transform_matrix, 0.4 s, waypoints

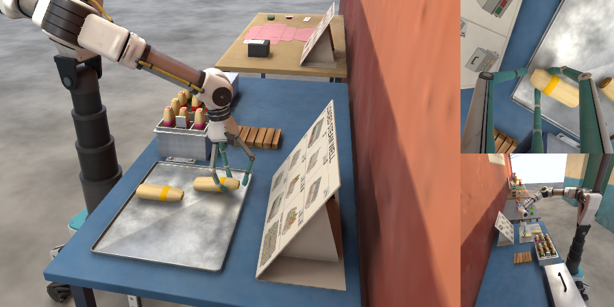R 651 -122 37, 17 4 -99, -95 -24 -17, 51, tips 0 -30 199, 28 17 201, -28 17 200. Base. Camera 1107 -1009 689, -41 77 -49, 89 46 -1
matrix: 0.246 -0.955 0.166 0.651 -0.969 -0.243 0.043 -0.122 0.000 -0.171 -0.985 0.037; gripper: 0.051; thumb: 0.000 -0.030 0.199; index: 0.028 0.017 0.201; middle: -0.028 0.017 0.200
base: 0.000 0.000 0.000

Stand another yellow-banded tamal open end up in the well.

matrix: 0.246 -0.955 0.165 0.634 -0.969 -0.242 0.043 -0.126 -0.001 -0.170 -0.985 0.094; gripper: 0.035; thumb: 0.000 -0.031 0.200; index: 0.022 0.015 0.199; middle: -0.021 0.015 0.199
